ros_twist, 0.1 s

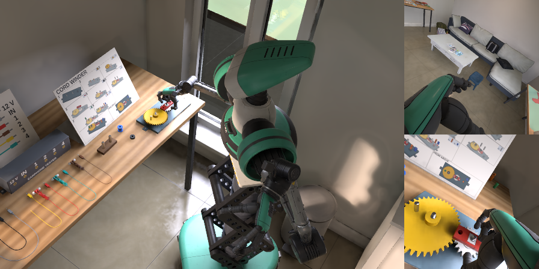R 246 -578 32, 11 7 -99, 70 -72 3, 33, tips 16 14 109, 15 80 109, 6 43 73, -10 39 62, -21 39 58. L 221 502 569, 85 -1 -53, 8 -98 15, 96, tips 15 12 123, 21 -106 124, 4 -106 125, -13 -107 122, -28 -104 102. Base. Camera 497 1119 1613, -18 -67 -72, -98 18 8

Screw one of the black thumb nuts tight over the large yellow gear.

right_twist: {linear: {x: 0.000, y: 0.000, z: 0.028}, angular: {x: 0.00, y: 0.00, z: 0.00}}
right_gripper: {position: 0.033}
right_thumb: {thumb_x: 0.000, thumb_y: 0.000, thumb_z: 0.000}
right_index: {index_x: 0.000, index_y: 0.000, index_z: 0.000}
right_middle: {middle_x: 0.000, middle_y: 0.000, middle_z: 0.000}
right_ring: {ring_x: 0.000, ring_y: 0.000, ring_z: 0.000}
right_little: {little_x: -0.001, little_y: -0.005, little_z: 0.009}
left_twist: {linear: {x: 0.000, y: 0.000, z: 0.000}, angular: {x: 0.00, y: 0.00, z: 0.00}}
left_gripper: {position: 0.096}
left_thumb: {thumb_x: 0.000, thumb_y: 0.000, thumb_z: 0.000}
left_index: {index_x: 0.000, index_y: 0.000, index_z: 0.000}
left_middle: {middle_x: 0.000, middle_y: 0.000, middle_z: 0.000}
left_ring: {ring_x: 0.000, ring_y: 0.000, ring_z: 0.000}
left_little: {little_x: 0.000, little_y: 0.000, little_z: 0.000}
cmd_vel: {linear: {x: 0.000, y: 0.000}, angular: {z: 0.00}}
